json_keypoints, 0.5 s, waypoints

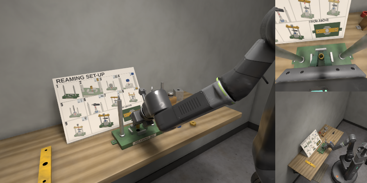R 283 447 60, 49 49 -72, 70 -71 0, 16. Base. Camera -289 275 435, 90 26 -35, 26 -96 -4
{"arm": {"points": [223.4, 388.7, 146.9, 270.0, 460.1, 60.4, 295.5, 434.1, 60.4]}, "base": [0.0, 0.0, 0.000]}

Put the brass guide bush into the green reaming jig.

{"arm": {"points": [224.0, 388.3, 132.0, 276.1, 453.9, 45.5, 290.2, 439.7, 45.5]}, "base": [0.1, 0.0, 0.000]}
